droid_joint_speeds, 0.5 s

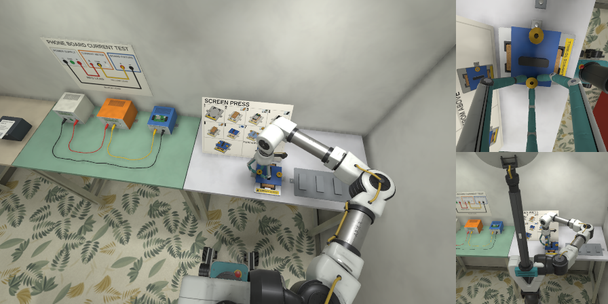R joints 90 38 -92 94 -92 87 83, 529 -107 48, 0 0 -100, -89 46 0, 27, tips 0 -20 199, 18 10 199, -17 10 199. Torso joints 340. Base. Camera 83 -1 998, 50 5 -87, 10 -100 0

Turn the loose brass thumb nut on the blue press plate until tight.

[0.03, 0.00, -0.03, 0.01, 0.02, -0.01, -2.25, 0.83, 0.000, -0.002, 0.000, 0.002, 0.002, 0.000, -0.006, 0.002, 0.000, -0.003, 0.000, 0.000, 0.000]
